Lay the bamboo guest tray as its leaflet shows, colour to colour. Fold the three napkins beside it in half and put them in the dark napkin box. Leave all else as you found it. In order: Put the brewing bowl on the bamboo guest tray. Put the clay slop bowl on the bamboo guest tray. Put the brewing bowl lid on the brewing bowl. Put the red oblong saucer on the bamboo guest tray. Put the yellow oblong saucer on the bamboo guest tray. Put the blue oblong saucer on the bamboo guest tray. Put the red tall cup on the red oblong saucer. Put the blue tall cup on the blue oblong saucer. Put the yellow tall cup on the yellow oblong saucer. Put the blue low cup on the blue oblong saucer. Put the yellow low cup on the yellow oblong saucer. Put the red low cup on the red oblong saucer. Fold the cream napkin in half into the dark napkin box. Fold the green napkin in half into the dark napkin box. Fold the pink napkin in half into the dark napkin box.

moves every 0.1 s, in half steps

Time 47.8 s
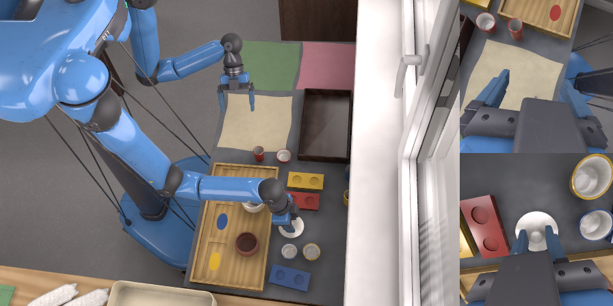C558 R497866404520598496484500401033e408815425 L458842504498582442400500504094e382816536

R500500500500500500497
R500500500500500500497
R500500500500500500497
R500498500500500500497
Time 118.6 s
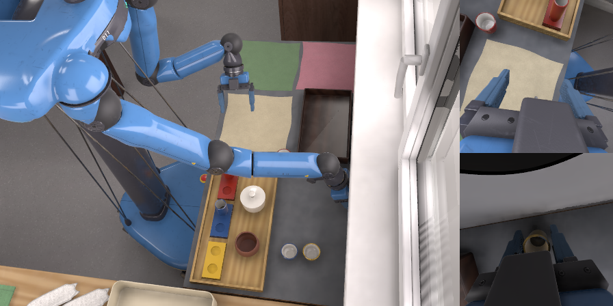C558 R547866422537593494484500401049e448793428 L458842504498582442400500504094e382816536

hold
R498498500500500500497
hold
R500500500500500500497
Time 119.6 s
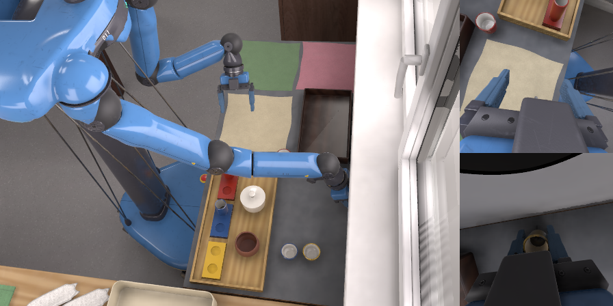C558 R547866422537593494484500401038e448793428 L458842504498582442400500504094e382816536

hold
hold
R496492500
R494486500
R488476501
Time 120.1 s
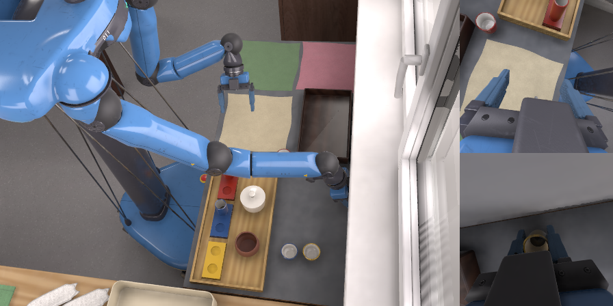C558 R546864422537593494484500401038e447794428 L458842504498582442400500504094e382816536

R480466497500498500500
R465466490500494500500
R453470483500490500500
R439470475500488500500
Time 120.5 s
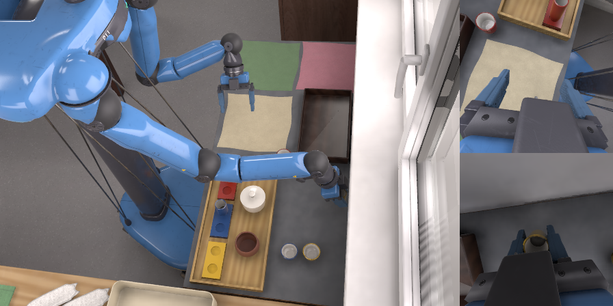C558 R538857420537593496489500401038e438801427 L458842504498582442400500504094e382816536

R428466472500486500500
R424468470500484500500
R424472466500484502500
R424476464500482502500
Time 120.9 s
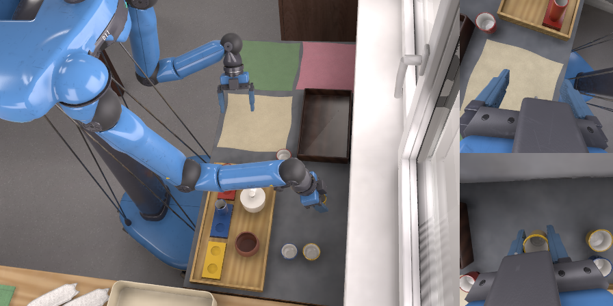C558 R521850413538593500501500400038e423810425 L458842504498582442400500504094e382816536

R422482464500480500500
R422488462500478500500
R422492462500476500500
R422494462500476502500
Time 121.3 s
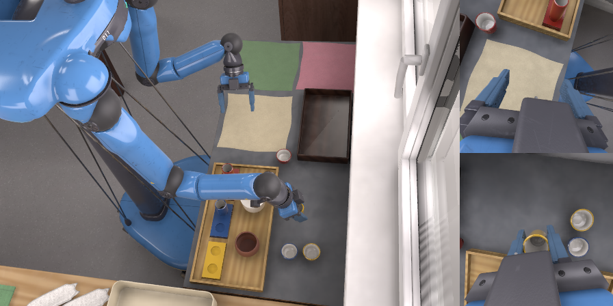C558 R503847405537593507518500402038e409815423 L458842504498582442400500504094e382816536

R420496460500476502500
R420496460500476500500
R422496460500476500500
R422496460500476502500
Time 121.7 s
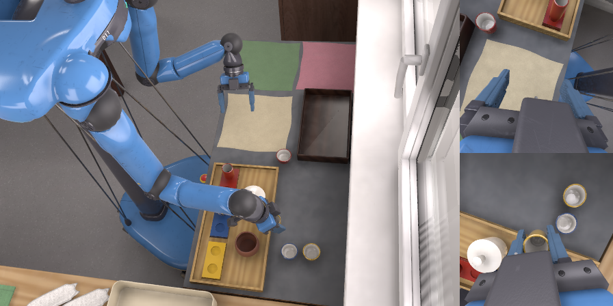C558 R485846396535593514536500407038e399817423 L458842504498582442400500504094e382816536

R420496460500476502500
R418498463500476500500
R416500469498478500500
R414500475498478500500
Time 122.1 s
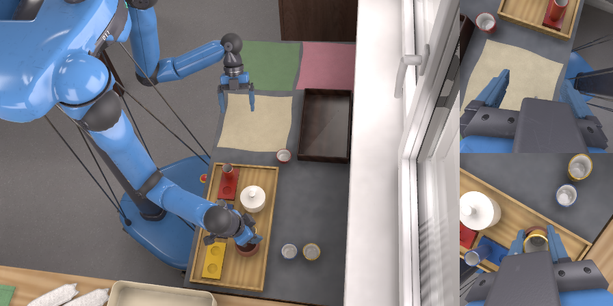C558 R467845389533593519552500415038e391818425 L458842504498582442400500504094e382816536

R413502481500480502500
R413506487500482502500
R415508493500484502500
R422510496500484502500
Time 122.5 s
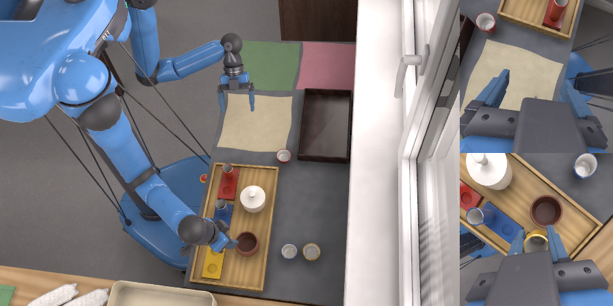C558 R448847387529593524563500423038e384818431 L458842504498582442400500504094e382816536

R434516498500486500500
R454524499500492500500
R472534498500496502500
R484540499
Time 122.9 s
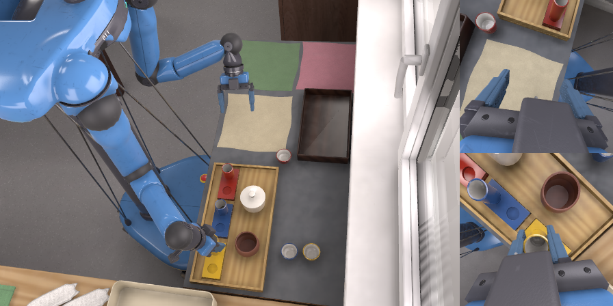C558 R439853387528592526568500426038e381818437 L458842504498582442400500504094e382816536

R492540500
R496530500
R498516500
R500508500
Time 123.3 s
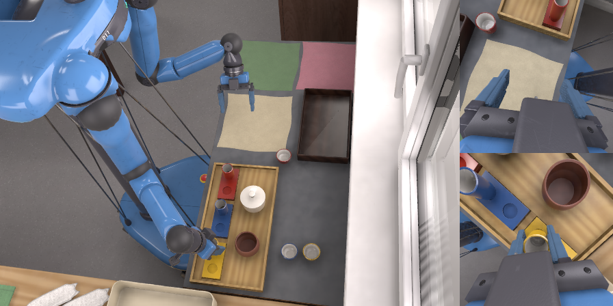C558 R438858387528593526568500426038e380818438 L458842504498582442400500504094e382816536

hold
hold
hold
R500504500
R500508502
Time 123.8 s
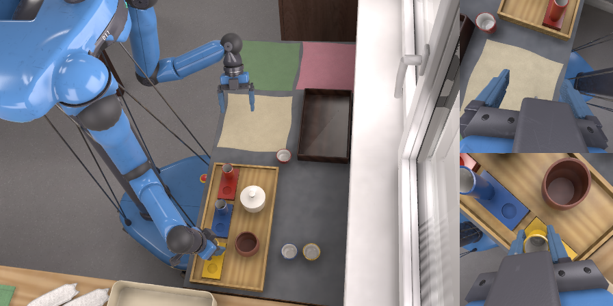C558 R438859387527593526568500426038e380818438 L458842504498582442400500504094e382816536

R500510502
R500510500
R500508500
R500506500
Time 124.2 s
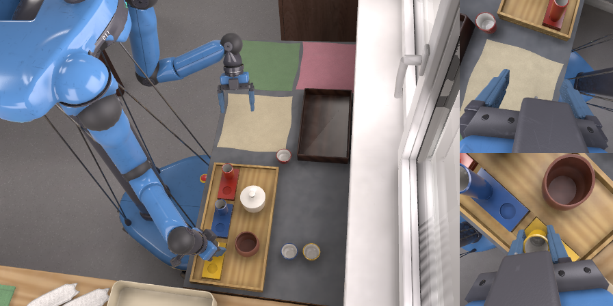C558 R438861387528593526568500426038e379818439 L458842504498582442400500504094e382816536

R500504500
hold
hold
R500502500500500500532
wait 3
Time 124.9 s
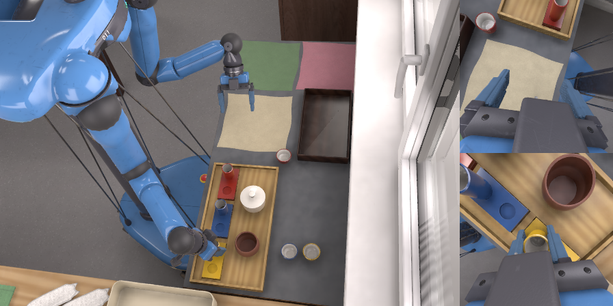C558 R438862387528593526568500426044e379818439 L458842504498582442400500504094e382816536

hold
hold
hold
hold
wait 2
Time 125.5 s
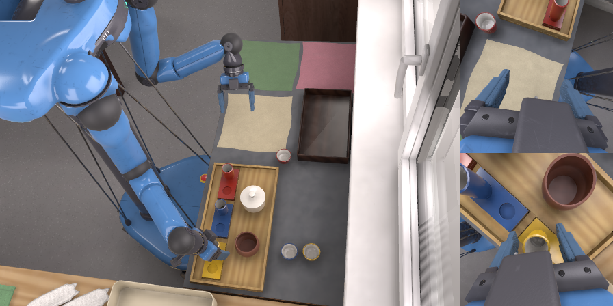C558 R438862387528593526568500426070e379818439 L458842504498582442400500504094e382816536

R500494500
R500486500498502502500
R500472500498504502500
R500460500496506502500
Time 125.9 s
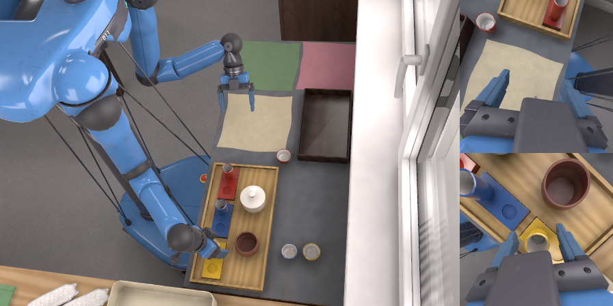C558 R438857387527593524566500425070e379818439 L458842504498582442400500504094e382816536

R502452498496506504500
R504450498496506506500
R522458495492508506500
R540470492488510507500
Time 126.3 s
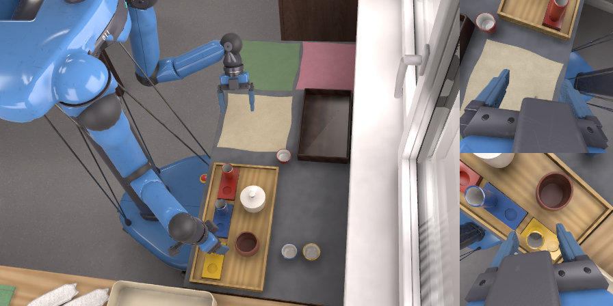C558 R441848386524596517561499421070e380818436 L457842504498582442400500504094e382816536

R559484489484510507500
R575494486482512507500
R583502487480512507500
R583506487480512509500
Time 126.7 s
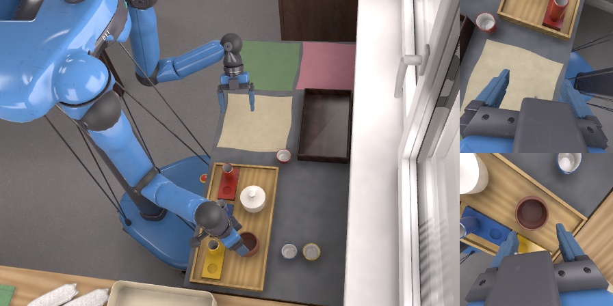C558 R458847383518598501554491417070e387818428 L458842504498582443400500504094e382816536

R582508491489510511500
R582512493497510510500
R580518495501510512500
R578520498503508512500
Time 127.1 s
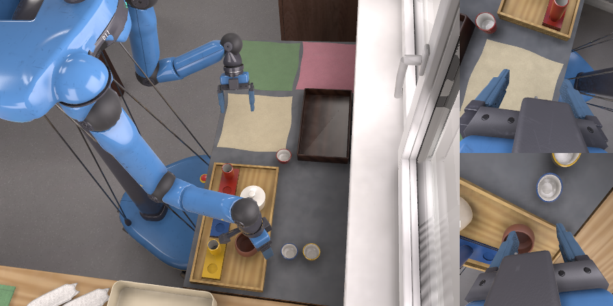C558 R476850382509600498549494413070e402816420 L458842504498582443400500504094e382816536

R574520498505508510500
R570520498503508510500
R558522499502506508500
R542526500502506506500
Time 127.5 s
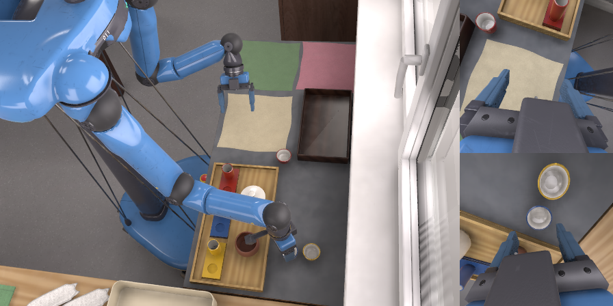C558 R490856381501600500544500410070e417811415 L458842504498582443400500504094e382816536

R526532499
R514538499
R508538500500500500500
R504536500
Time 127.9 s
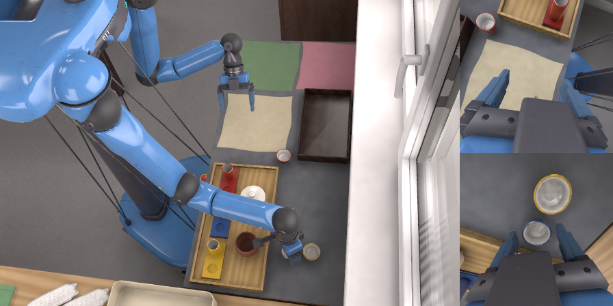C558 R494864381500600500543501410070e421809414 L458842504498582442400500504094e382816536

R504528500
R502518500
hold
hold
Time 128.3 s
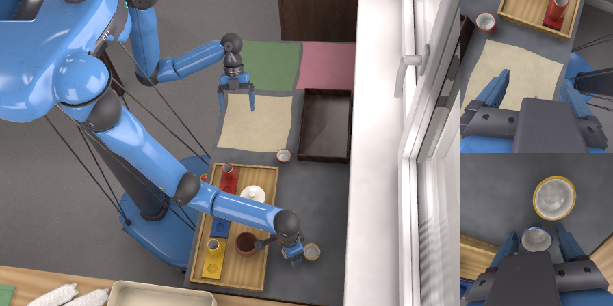C558 R494867381500600500543500410070e421809414 L458842504498582442400500504094e382816536

hold
hold
R500500500500500500497
hold
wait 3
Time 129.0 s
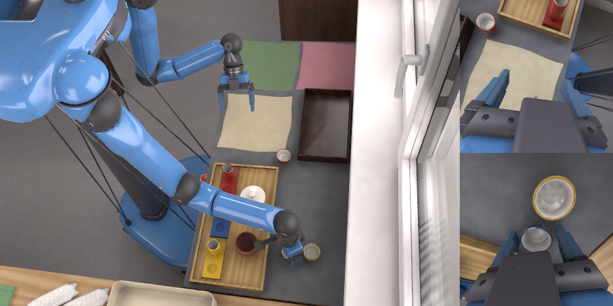C558 R494867381500600500543500410067e421809414 L458842504498582442400500504094e382816536

R500500500500500500497
hold
R500500500500500500497
hold
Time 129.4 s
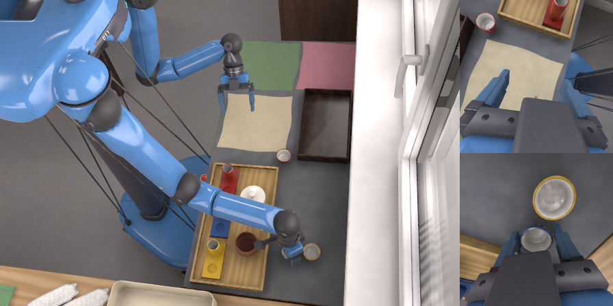C558 R494868381500600500543500410061e421809414 L458842504498582442400500504094e382816536

R500498500500500500497
hold
R500500500500500500497
hold
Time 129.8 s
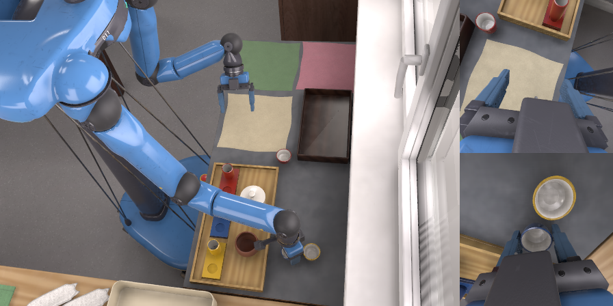C558 R494867381500600500543500410055e422809414 L458842504498582442400500504094e382816536

R500500500500500500497
hold
R500498500500500500497
hold
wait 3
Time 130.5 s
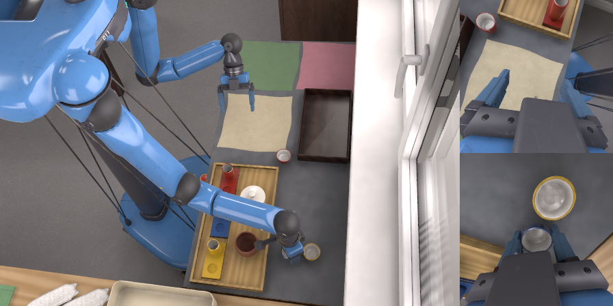C558 R494867381500600500543501410052e422809414 L458842504498582442400500504094e382816536

R498494500
R498486500
R500474500
R500464500
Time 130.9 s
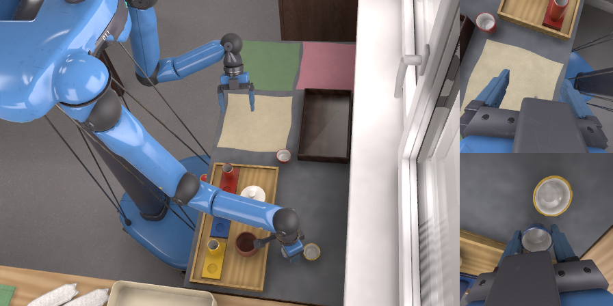C558 R494863381500600500543500410052e421809414 L458842504498582442400500504094e382816536

R496462502
R490462505500496498500
R481462511498490496500
R471462516498484494500
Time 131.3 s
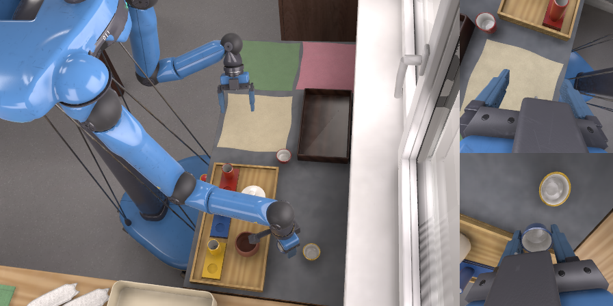C558 R491855382502600499548498412052e419810415 L458842504498582443400500504094e382816536

R459462522498478492500
R449466527498474492500
R445478527498470494500
R443490525498468498500
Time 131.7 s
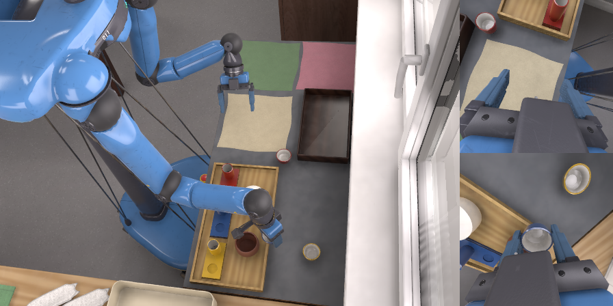C558 R480848388508600498565493424052e408815420 L458842504498582442400500504094e382816536

R441498525498468500500
R439500525498470500500
R439500525498470500500
R439502525498468498500
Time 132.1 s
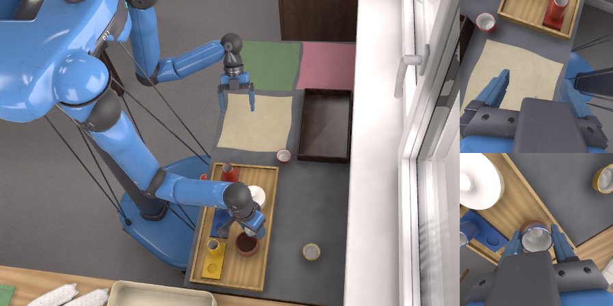C558 R467848394509600498581492442052e395818425 L458842504498582442400500504094e382816536

R439502525496468498500
R439502527496470500500
R437504526498472502500
R435510524500474506500
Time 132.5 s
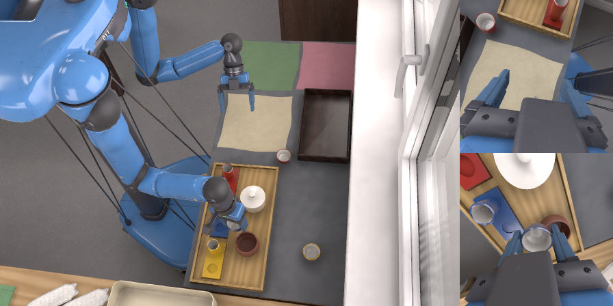C558 R453849400509600498592491463052e381818432 L458842504498582442400500504094e382816536

R435514522500478508500
R439516519501484510500
R453518515501488510500
R469522512500492508500
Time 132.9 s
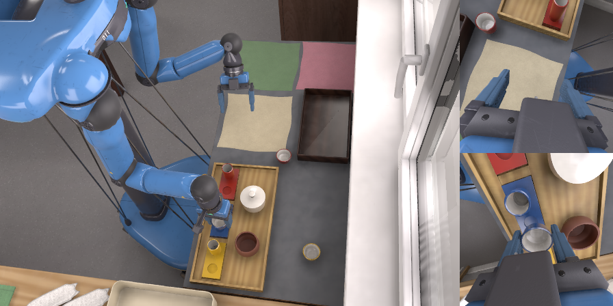C558 R441853404503600500597497474052e371817437 L457842504498582442400500504094e382816536

R482528507500496506500
R492530504
R498524502500500502500
R498516502
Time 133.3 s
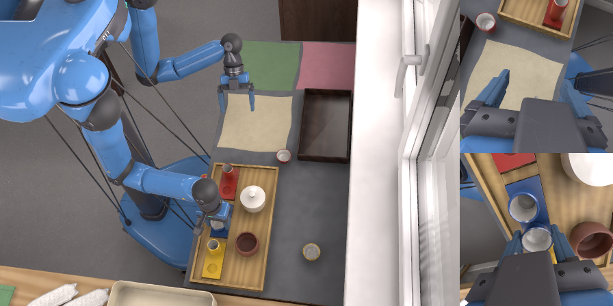C558 R439859405500600500597500475052e368816438 L458842504498582442400500504094e382816536

hold
hold
hold
R500504498
R500510498
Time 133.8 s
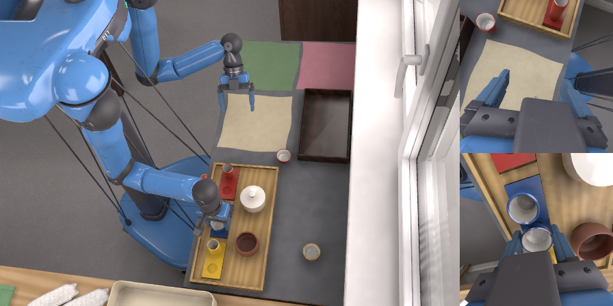C558 R439860405500600500597500475052e368816438 L458842504498582442400500504094e382816536

R498510500
R498510500
R500508500
R500506500
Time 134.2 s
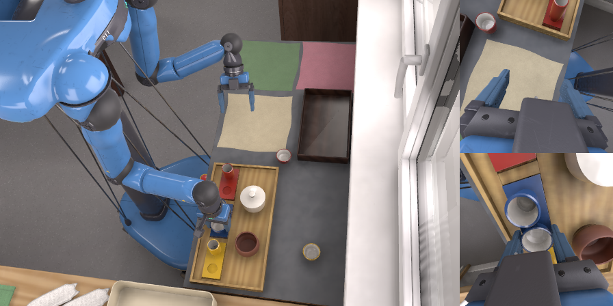C558 R439862405500600500597500475052e367816438 L458842504498582442400500504094e382816536

hold
hold
R500500500
hold
R500500500500500500518
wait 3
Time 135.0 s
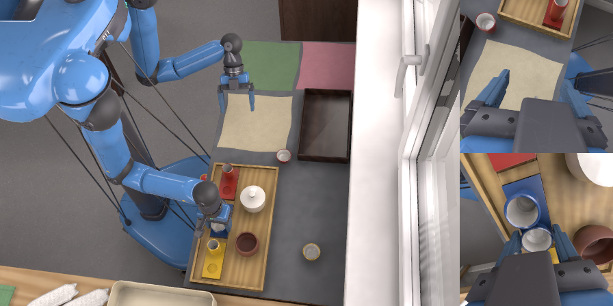C558 R439863405500600500597500475065e367816438 L458842504498582442400500504094e382816536

hold
hold
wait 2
R500494500
R500484500500500498500
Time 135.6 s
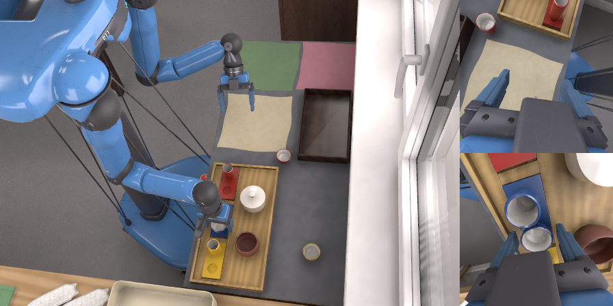C558 R439862405500600500597500475070e367816438 L458842504498582442400500504094e382816536

R500472500500500496500
R502460500500500494500
R514456497500502494500
R528458494500506494500
